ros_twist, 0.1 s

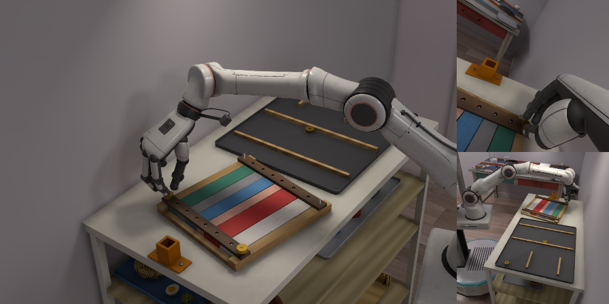R 834 86 78, 3 2 -100, 59 81 3, 8, tips 21 52 177, 34 81 178, 9 81 178, -14 57 94, -31 56 85. Base. Camera 121 1349 1132, 33 -77 -55, -93 -37 -4

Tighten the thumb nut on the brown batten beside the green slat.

twist: {linear: {x: 0.000, y: 0.000, z: 0.000}, angular: {x: 0.01, y: 0.00, z: 0.66}}
gripper: {position: 0.008}
thumb: {thumb_x: 0.000, thumb_y: 0.000, thumb_z: 0.000}
index: {index_x: 0.000, index_y: 0.000, index_z: 0.000}
middle: {middle_x: 0.000, middle_y: 0.000, middle_z: 0.000}
ring: {ring_x: 0.000, ring_y: 0.000, ring_z: 0.000}
little: {little_x: 0.000, little_y: 0.000, little_z: 0.000}
cmd_vel: {linear: {x: 0.000, y: 0.000}, angular: {z: 0.00}}
